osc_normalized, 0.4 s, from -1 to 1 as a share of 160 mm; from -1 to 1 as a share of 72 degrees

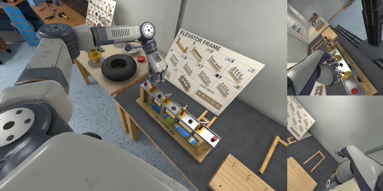R 392 -469 557, 0 0 -100, 100 0 0, 96, tips 15 -12 123, 21 106 124, 4 106 125, -13 107 122, -28 104 102. L 522 251 243, -1 1 -100, 33 94 1, 22, tips 15 -28 124, 23 -65 125, 6 -65 125, -10 -40 66, -21 -39 59. Base. Camera 113 42 699, 51 34 -79, 56 -83 0

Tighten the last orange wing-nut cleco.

[0.000, 0.000, 0.000, 0.000, 0.000, 0.000, -1.00, 0.000, 0.000, 0.000, 0.000, 0.000, 0.000, 0.000, 0.000, 0.000, 0.000, 0.000, 0.000, 0.000, 0.000, 0.000, 0.000, 0.000, 0.001, 0.001, 0.001, 0.579, 0.55, 0.000, 0.000, 0.000, 0.000, 0.000, 0.000, 0.000, 0.000, 0.000, 0.000, 0.000, 0.000, 0.000, 0.000, 0.000, 0.000, 0.000, 0.000]
